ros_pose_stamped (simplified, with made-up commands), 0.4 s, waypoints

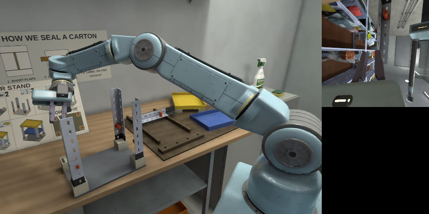R 629 206 229, -58 52 -63, -50 -84 -22, 18. Base. Camera 90 480 480, 52 -77 -38, -83 -56 -1
pose: {position: {x: 0.6290, y: 0.2056, z: 0.2289}, orientation: {x: -0.880, y: 0.197, z: 0.378, w: 0.208}}
gripper: {position: 0.0180}
base: {forward: 0.0000, left: 0.0000, turn_left: 0.000}

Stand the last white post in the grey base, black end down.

pose: {position: {x: 0.6562, y: 0.1686, z: 0.2725}, orientation: {x: -0.823, y: 0.276, z: 0.304, w: 0.392}}
